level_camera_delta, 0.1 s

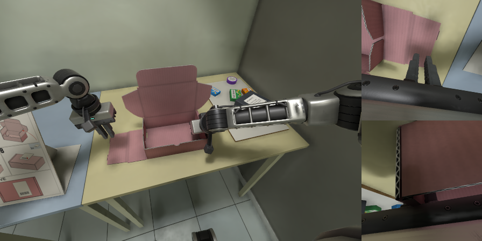R 79 481 406, -13 82 55, -98 0 -22, 11. L -254 414 322, 7 100 2, -98 8 -20, 12. Base. Head -10 47. Camera 503, 0 73 68, 100 0 0

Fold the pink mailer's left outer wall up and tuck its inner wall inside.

R502517501503499500499 L463525493498500507488 B500500500 E500500
